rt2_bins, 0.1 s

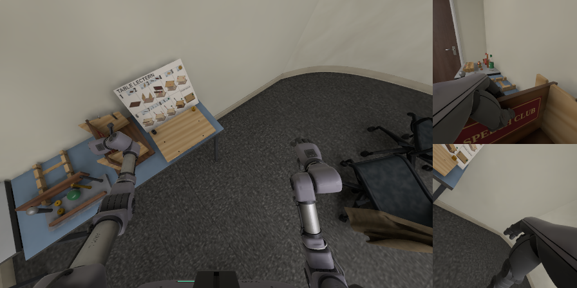R 431 -373 237, 20 -32 -93, 98 13 17, 96, tips 15 -12 123, 26 105 124, 5 106 125, -16 106 122, -40 102 103. L 539 633 138, 45 47 -76, 50 -83 -22, 4, tips 21 -37 123, 21 -57 126, 5 -54 126, -11 -50 121, -29 -51 108. Base. Head 0 67. Camera 218 0 865, 39 0 -92, 0 -100 0

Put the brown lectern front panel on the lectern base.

0 128 128 128 128 128 128 0 128 128 128 128 128 128 128 128 128 128 128 128 128 128 128 128 128 127 128 128 128 255 128 128 128 128 128 128 128 128 128 128 128 128 128 128 128 128 128 128 128 128
